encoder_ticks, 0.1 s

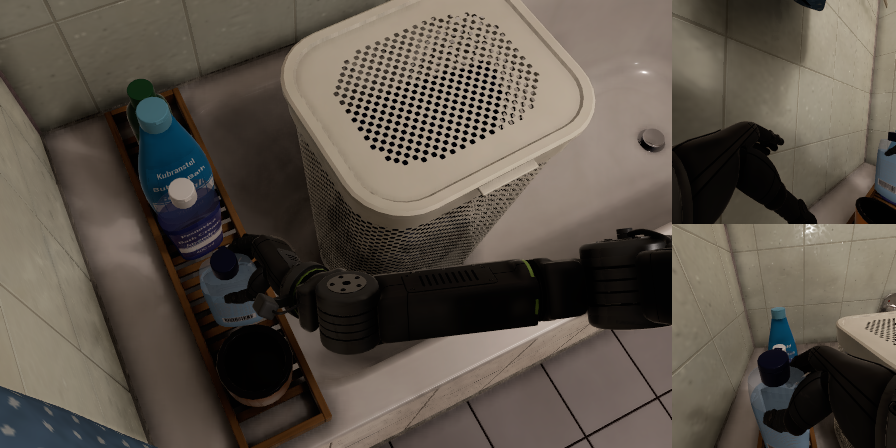R joints 1 23 -9 90 154 55 -57, 536 -375 251, 70 9 -71, 13 -99 0, 37, tips 13 14 104, 18 64 105, 3 65 105, -11 64 102, -23 60 92. L joints -11 14 -35 102 -40 -10 93, 420 -26 287, 39 -73 -56, -90 -17 -40, 81, tips 13 10 103, 18 -89 104, 3 -89 105, -11 -90 102, -24 -88 86. Torso joints 774. Camera 423 -74 1040, -2 -43 -90, -100 -2 3
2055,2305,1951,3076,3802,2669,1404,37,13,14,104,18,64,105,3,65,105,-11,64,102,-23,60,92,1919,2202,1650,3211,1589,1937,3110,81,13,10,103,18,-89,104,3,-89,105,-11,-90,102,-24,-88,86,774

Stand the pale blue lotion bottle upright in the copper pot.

2019,2255,1923,3133,3733,2713,1428,23,15,44,96,17,47,102,3,56,103,-10,60,101,-23,60,92,1919,2202,1650,3211,1589,1937,3110,81,13,10,103,18,-89,104,3,-89,105,-11,-90,102,-24,-88,86,774
